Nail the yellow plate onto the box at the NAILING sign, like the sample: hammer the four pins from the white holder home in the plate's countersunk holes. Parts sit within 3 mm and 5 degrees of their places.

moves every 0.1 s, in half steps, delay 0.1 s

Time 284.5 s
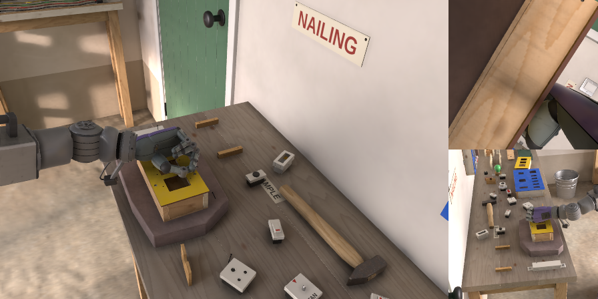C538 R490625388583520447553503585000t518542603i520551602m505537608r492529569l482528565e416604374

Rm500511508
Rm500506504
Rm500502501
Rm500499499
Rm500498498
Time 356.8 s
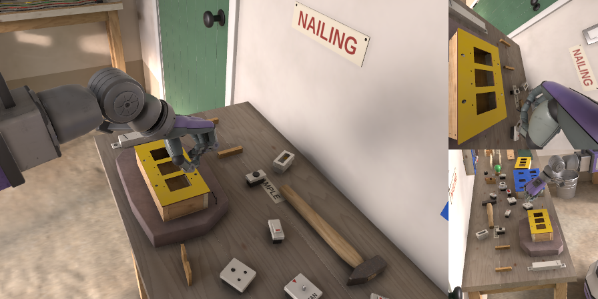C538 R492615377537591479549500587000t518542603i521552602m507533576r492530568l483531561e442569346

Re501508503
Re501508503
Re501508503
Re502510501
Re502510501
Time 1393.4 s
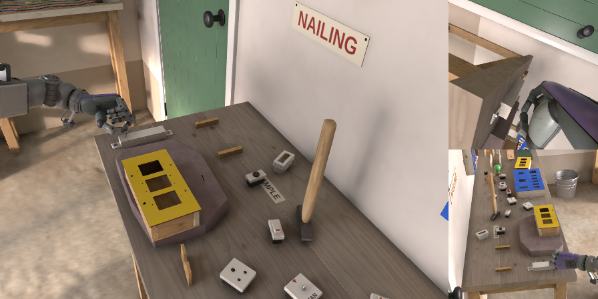C538 R440640441560531426578498563000t517541603i520552602m507534578r492530570l483531562e380613438

hold
Rt501502499i500498499
Rr500500499
Rl501500501
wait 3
R499498497502500497500t500501500i500499500m500500501
R499498497503500495500t500499500i500502501m500501503r500500502l500500502
R499498497503502495500t500496502i499507502r500501503l500501504
R501498498505502496500t500495501i498508502m500501503r499502505l500501505
R501498498m499502507r499501503l500502504
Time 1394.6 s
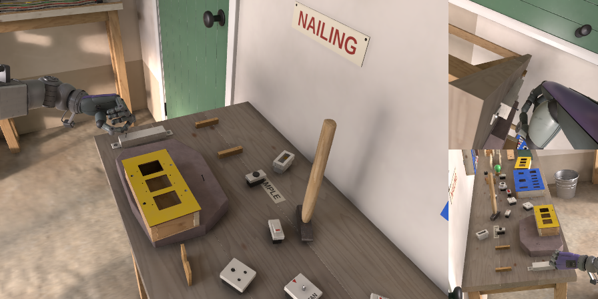C538 R440640441561530427578495562000t517539604i520554603m507534580r492530572l482531564e379614437

Rm500501505r500501503l500501502
Rt500499499i500501500m500501503r500500502l500501502
R499498497m500501501
hold
Rl500500501
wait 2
R501504498l500500501
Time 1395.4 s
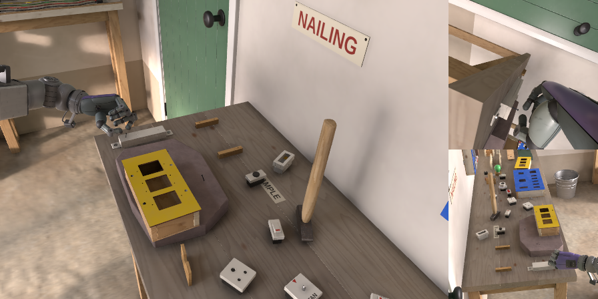C538 R440640441561531427578493562000t517535603i519561604m506536586r491532578l482532569e379614437

R499508497
R499512497
R499510497l501500501
R501506498
hold
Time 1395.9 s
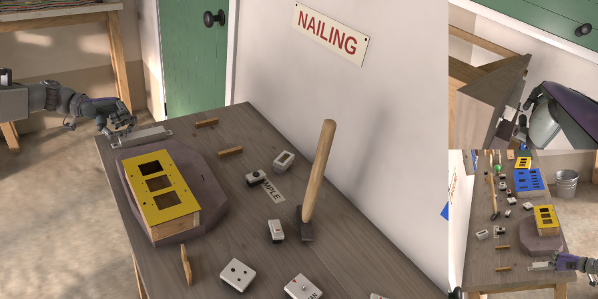C538 R440643441561531427578493562000t517535603i519561604m506536586r491532578l482532570e379616437

hold
hold
R498500499e498506499
R498506499
R499508497
Re500506500
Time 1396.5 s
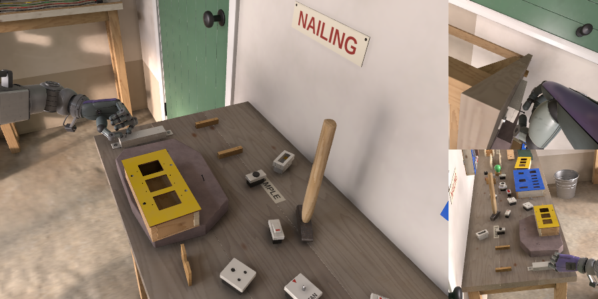C538 R440644441561531427578493562000t517535603i519561604m506536586r491532578l482532570e379617437

R501500498
hold
hold
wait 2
Rt500503501i500497500
Rt500504500i500496499
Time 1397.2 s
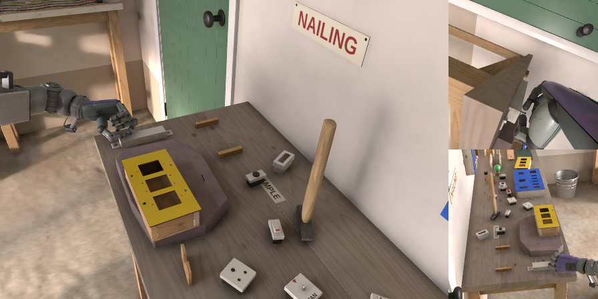C538 R440644441561531427578493562000t517535604i519561604m506536586r491532578l482532570e379618437

Rt500504500i500496499
Rt500503500i501495499
hold
Rt500502500i500496499
Rt500502500i500498499
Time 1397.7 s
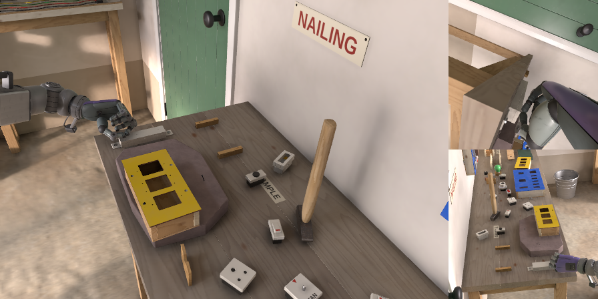C538 R440644441561531427578493562000t517540604i520554603m506536586r491532578l482532570e379618437

hold
Rt500502500
Rt500502500
hold
Rt500499498i500498499
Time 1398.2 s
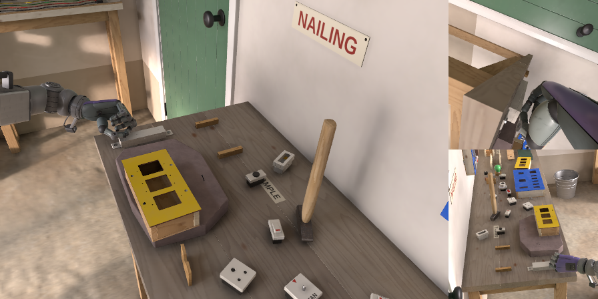C538 R440644441561531427578493562000t517542604i520553602m506536586r491532578l482532570e379618437

Rt501501497i501496498m500499497r500499497l501500498
Rm500498496r500499496l501499496
Rm500498496r500499496
Rt500502499m500498496r500499496l501499496
Ri500497498m500499496r500499496l501500497
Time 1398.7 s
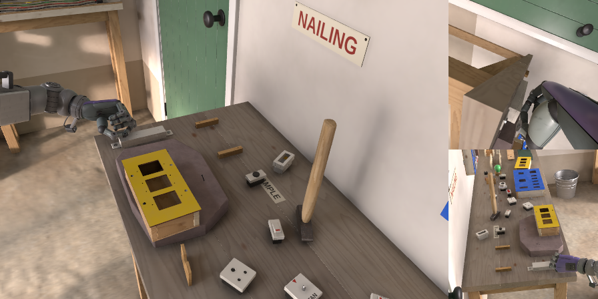C538 R440644441561531427578493562000t518542602i520551602m506534582r491531575l482531566e379618437

Rm500499496r500499496l501500497
Rr500499496
Rm500500498
hold
R499496497e498500499
R499488497e500490500
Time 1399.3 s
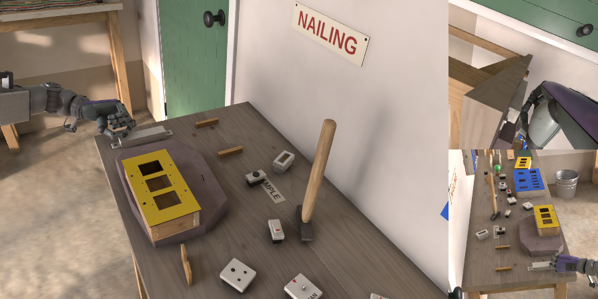C538 R440644441561531427578493562000t518542602i520551602m507534577r492529570l483531562e379618437

R499476497e500478500
R499472497e500474500
R499480497
hold
hold
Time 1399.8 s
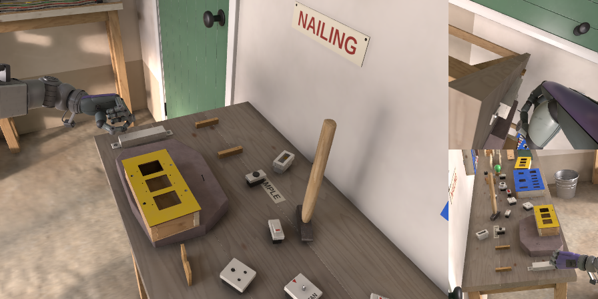C538 R440640441561531427578493562000t518542602i520551602m507534577r492529570l483531562e379614437

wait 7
Rm500500501l501500501
Rm500500502r500501500l501500502
Rm500500503r500501501l500500503
hold
Rm500501502r500500501l500501503
hold
hold
R501486498
R501472498
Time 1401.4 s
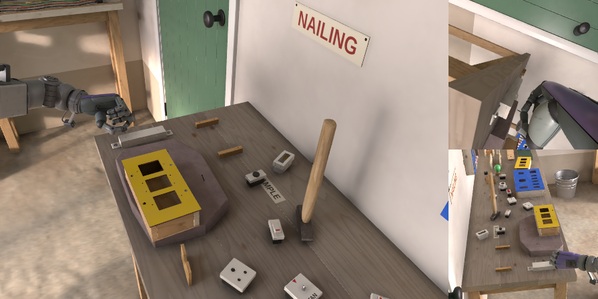C538 R440640441561531427578493562000t518542602i520552602m507534581r492530573l482531566e379614437

R501454498
R501442496498498499500
R510440485497494498500
R520448470494490498500
R532466454492484497500
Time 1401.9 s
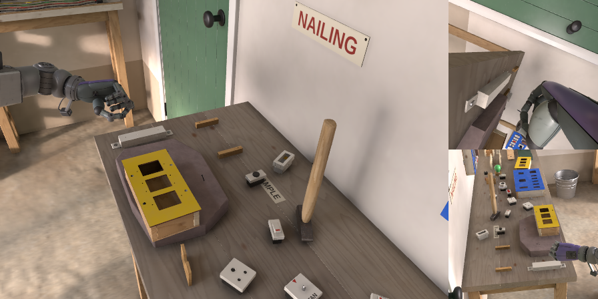C538 R441628439563530428577493564000t518542602i520552602m507534581r492530573l482531566e379605436

R541480445492478497500
R544488440491476496500
R545490439491476496500
R545490439489476498500
R543490442491476499500
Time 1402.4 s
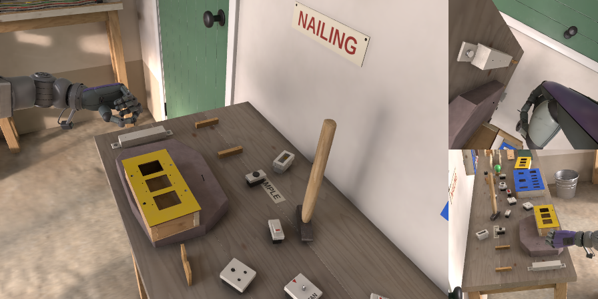C538 R452624426575523438564497577000t518542602i520552602m507534581r492530573l482531566e385601417

R534492453494480498500
R522494467495488497500
R512496482497494498500
hold
hold
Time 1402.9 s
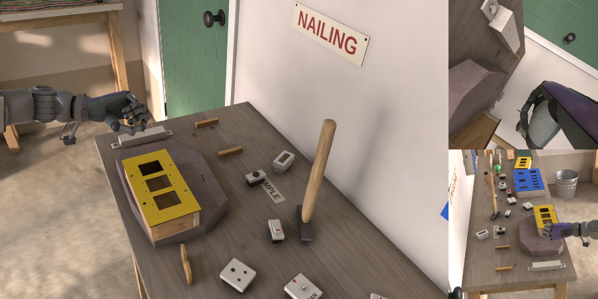C538 R459622418583519447554501584000t518542602i520552602m507534581r492530573l482531566e389600402

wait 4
Rm499499504
Rm499501505
Rm499501506
Rm500501506
hold
Rm500500505
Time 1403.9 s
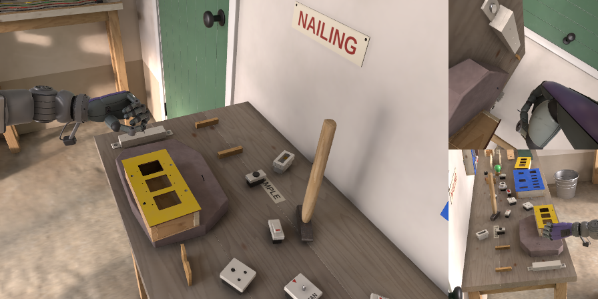C538 R459622418583519447554501584000t518542602i520552602m506535587r492530573l482531566e389600401

Rm500501505
hold
hold
Rm500501505l501497500
hold
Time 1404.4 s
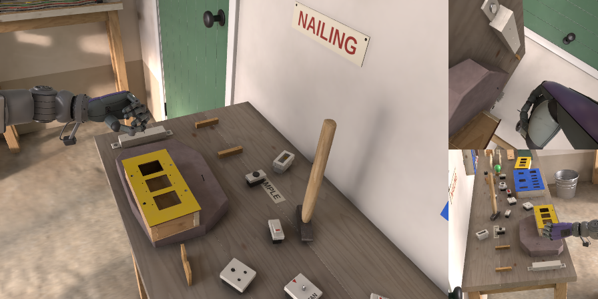C538 R459622418583519447554501584000t518542602i520551602m506534591r492530573l482531566e389600401

hold
Rm499502506
hold
Rm500502506
Rm500502505
Rm500502505
Rm500503505
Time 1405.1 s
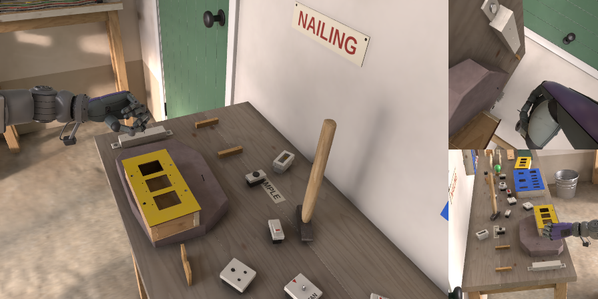C538 R459622418583519447554501584000t518542603i520551602m506534597r492530573l483528565e389600401

Rm500503505
Rm500503505
Rm500503505
Rm500503505
Rm499503505
Rm499503505
Rm499503505
Rm500503505
Rm500503505
Rm500503505
Rm500503505
Rm500503505
Rm500503504
